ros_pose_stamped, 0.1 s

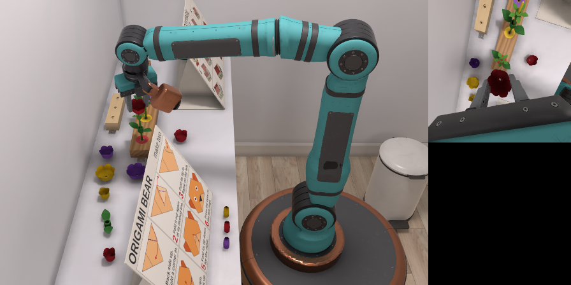R 626 -46 205, 10 -14 -99, -82 -57 0, 41. Base. Camera 297 1019 1048, 7 -74 -67, -100 -10 0
pose: {position: {x: 0.6264, y: -0.0463, z: 0.2052}, orientation: {x: 0.882, y: -0.463, z: 0.076, w: 0.041}}
gripper: {position: 0.0408}
base: {forward: 0.0000, left: 0.0000, turn_left: 0.000}

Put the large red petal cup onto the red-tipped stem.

pose: {position: {x: 0.6316, y: -0.0490, z: 0.2060}, orientation: {x: 0.882, y: -0.463, z: 0.078, w: 0.041}}
gripper: {position: 0.0397}
base: {forward: 0.0000, left: 0.0001, turn_left: 0.000}
